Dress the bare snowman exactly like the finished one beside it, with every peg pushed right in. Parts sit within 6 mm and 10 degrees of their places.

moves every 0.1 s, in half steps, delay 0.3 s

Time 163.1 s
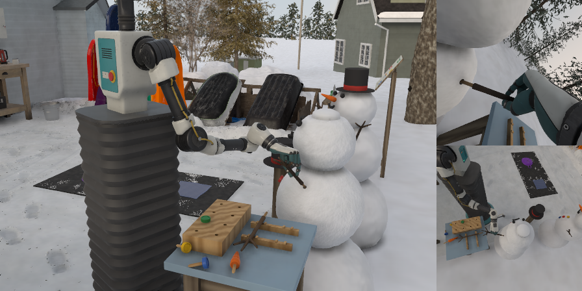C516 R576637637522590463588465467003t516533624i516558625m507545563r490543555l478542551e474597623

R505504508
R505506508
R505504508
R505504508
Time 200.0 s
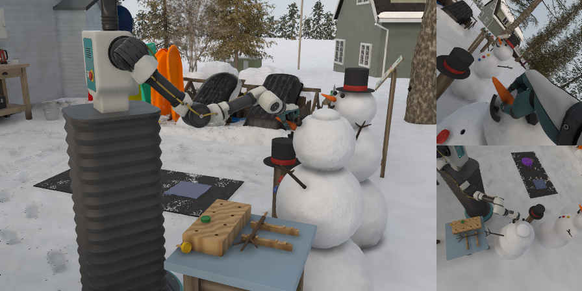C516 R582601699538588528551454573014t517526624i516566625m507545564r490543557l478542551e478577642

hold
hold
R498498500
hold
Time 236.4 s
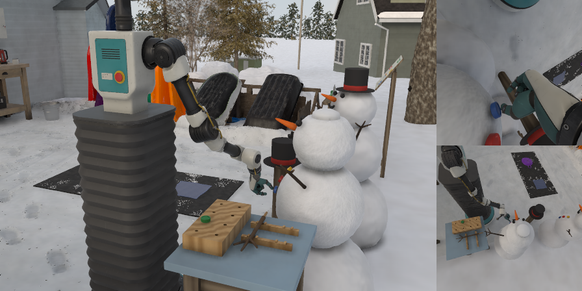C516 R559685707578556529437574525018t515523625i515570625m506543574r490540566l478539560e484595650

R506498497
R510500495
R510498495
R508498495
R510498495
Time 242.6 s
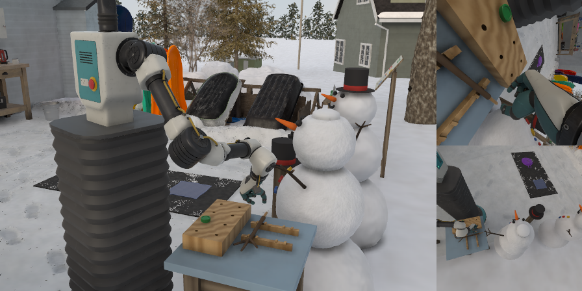C516 R535652594547581535415529545018t515523624i515570625m506543574r490540566l478539560e475577525

hold
hold
hold
hold
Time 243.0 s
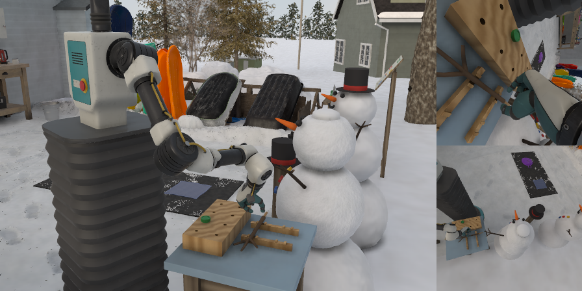C516 R533652584548581533417529548018t515523624i515570625m506543574r490540566l478539560e470578518

hold
R493494491505496506500
R490490483507492511500
R489490471512488517500
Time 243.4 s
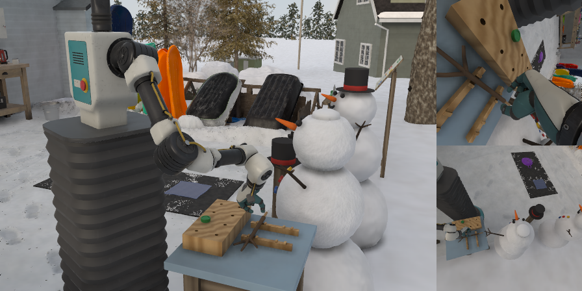C516 R534653584548581533417529548018t515523624i515570625m506543574r490540566l478539560e470577518

R491494467514486519500
R493496468515486517500
R496496474515486517500
R496496480513488513500
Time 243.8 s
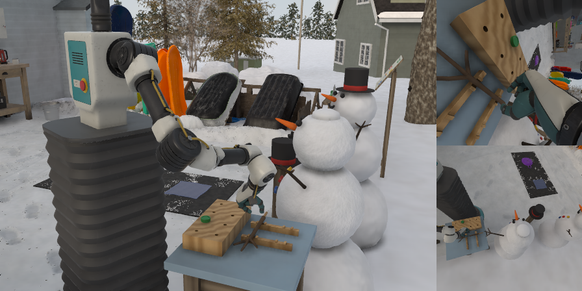C516 R532652580539583540413520545018t515523624i515570625m506543574r490540566l478539560e475572514

R499496488511492511500
R499496494
hold
hold
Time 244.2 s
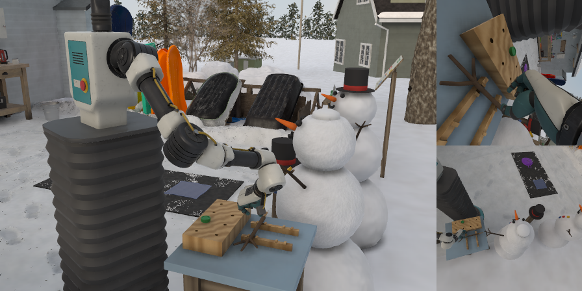C516 R530651575526581552408506538018t515523624i515570625m506543574r490540566l478539560e478570516

hold
R503522508
R507548515500500498500
R508566521
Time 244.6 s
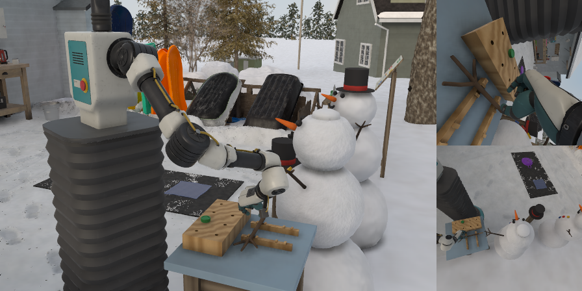C516 R530651575525581553407504538018t515523624i515570625m506543574r490540566l478539560e479571516

R508562521498500496500t500504500i500496500
R506552518
R505538514i500496500
R503522508t500503500i500495500
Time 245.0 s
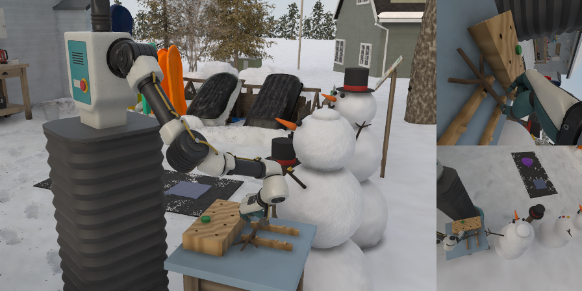C516 R532663579526581553407506537016t515525624i515568625m506543574r490540566l478539560e478580527

R500508504t500503500
Rt500503500i500495500
R500500500t499504500i500495500
Ri500495500
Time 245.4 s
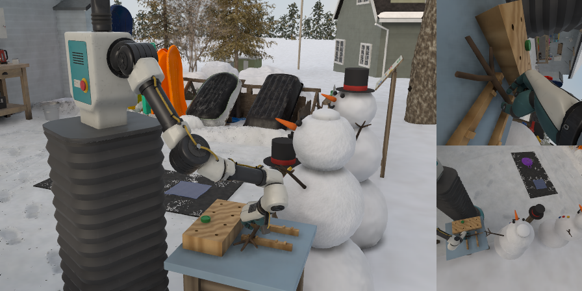C516 R533668580527581552407506537010t515528624i515564625m506543574r490540566l478539560e478583534

R498498502t500504500i501495500
Rt500501500
Rt501505499i501494498m500500499l501500499
Rt502512496i502488495m500500497r500500497l501500497
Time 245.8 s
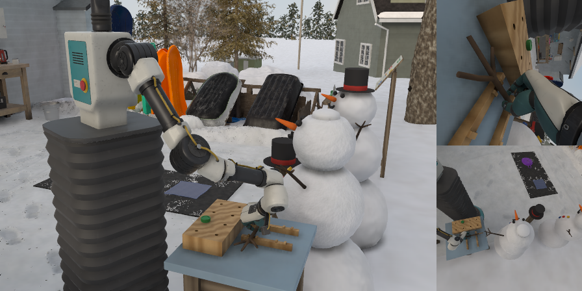C516 R533668580527581552408506537004t515531624i516559626m506543574r490540566l478539560e479583534

Rt502517494i503484493
Ri502485494m500500497r500500497l501500497
Rt502517495i502484494m500500497r500500497l501500497
R498494500m500500497
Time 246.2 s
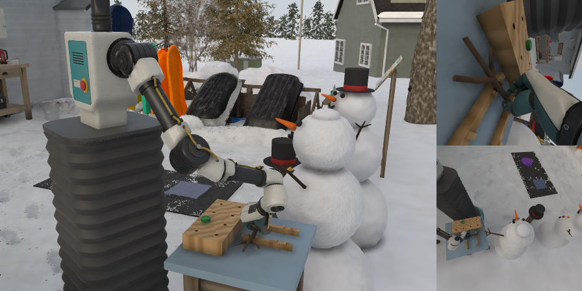C516 R533668580527581552408506538002t515533624i517557625m506543572r490540564l479539558e478583534

Rm500500497r500500497l500500498
Rm500500497r500500497l500500498
hold
Rm500500497r500501498l500501498
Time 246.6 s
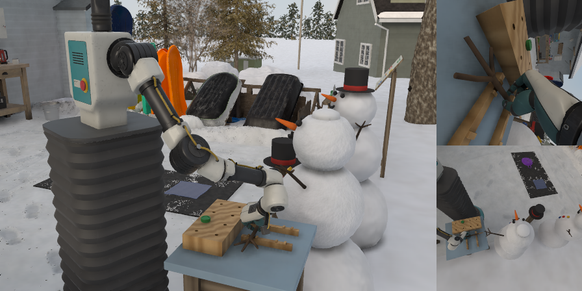C516 R533668580527581552408506538002t515533624i516557625m506544568r490540560l479539554e478583534

R498482502
R500454502
R498434502498502500500m500501498r499501499l500501499
R496430504498510502500
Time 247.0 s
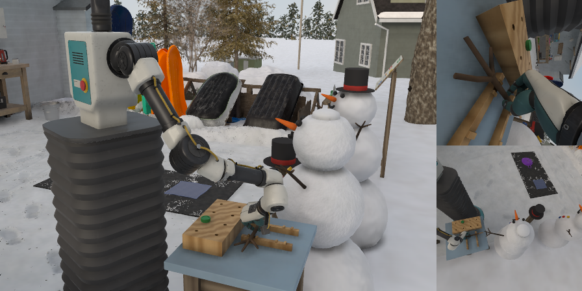C516 R533666580527581552408506538002t515533624i516557625m506544565r490541558l479540552e478583533

R493440513497520506500
R492452521497530510500r500501499l500501499
R488462529495538512500
R485466533495540514500
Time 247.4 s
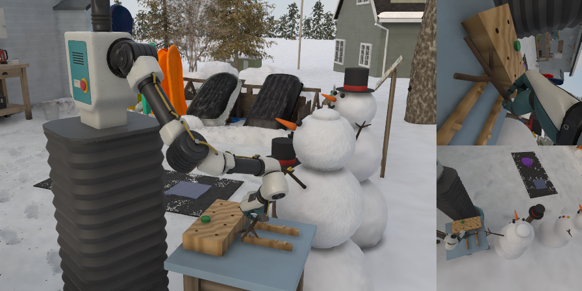C516 R533656580529582549410506543003t515533624i516557625m506545563r490541557l478541551e477577522

R483466536495542514500
R479468538497542514500
R477468538499542514500
R475470538499540514500
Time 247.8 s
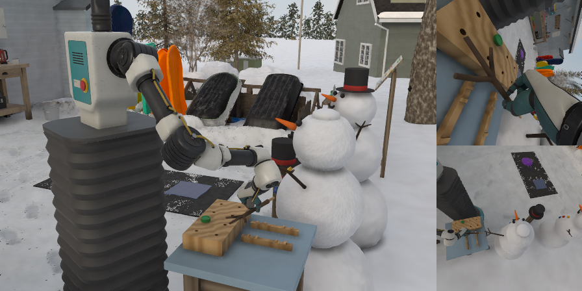C516 R530648586533587537426499568003t515533624i516557625m506545563r490542556l478542551e475572515

R475468538501540514500
R473468538501542514500
R477466536503542514500
R479466534505542514500
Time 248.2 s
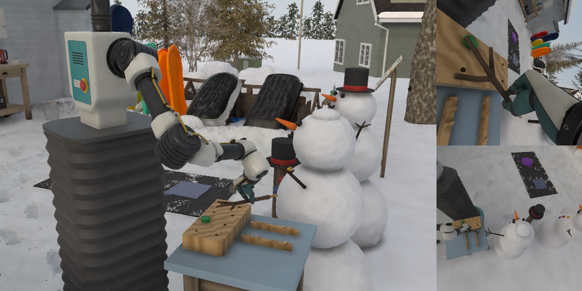C516 R526644592533590528445494583003t515533624i516557625m506545563r490542556l478542551e471570511

R487466531505540516500
R490468529505540516500
R498470526507540513500
R504472522507538511500
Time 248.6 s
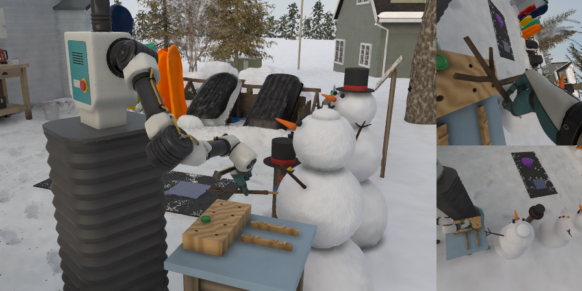C516 R522638598531593522470488595003t515533624i516557625m506545563r490542556l478542551e466572509

R508478517505534512500
R511484513505528510500
R509490509503520506500
hold
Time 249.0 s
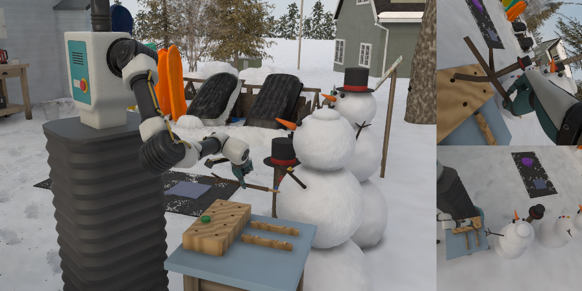C516 R523632602527594518499482598003t515533624i516557625m506545563r490542556l478542551e461575511

hold
R500498502500500500500
hold
hold
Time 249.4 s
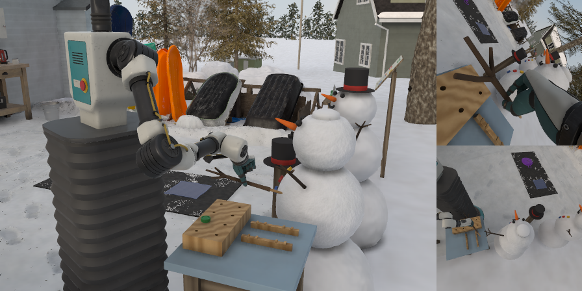C516 R524632603527595517505481598003t515533624i516557625m506545563r490542556l478542551e460577512

B502502500
B506505499
B512510497
B516514496
B521517496
B525521495
